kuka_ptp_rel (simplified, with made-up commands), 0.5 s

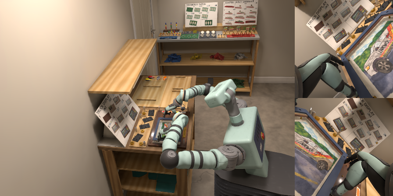R joints 98 60 -49 115 99 -108 95, 580 -104 52, 3 0 -100, 97 22 3, 52, tips 11 -7 102, 13 79 106, 5 37 62. L joints 114 66 -68 127 113 -123 140, 525 133 54, 2 2 -100, -97 -23 -3, 52, tips 12 7 103, 13 -79 106, 5 -36 62. Torso joints 86. Base. Camera 46 1176 1085, 40 -75 -53, -90 -42 -10

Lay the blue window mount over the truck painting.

R: PTP_REL {A1 -1.44, A2 0.30, A3 0.03, A4 0.59, A5 -1.99, A6 0.92, A7 -0.07}
R: GRIP(51.1)
R: SET_index({index_x -0.2, index_y 1.1, index_z -0.1})
L: PTP_REL {A1 -0.76, A2 -0.96, A3 -0.63, A4 0.11, A5 -1.95, A6 0.17, A7 0.71}
L: GRIP(48.9)
L: SET_thumb({thumb_x -1.1, thumb_y 0.3, thumb_z -0.3})
L: SET_index({index_x -0.4, index_y -1.2, index_z 0.2})
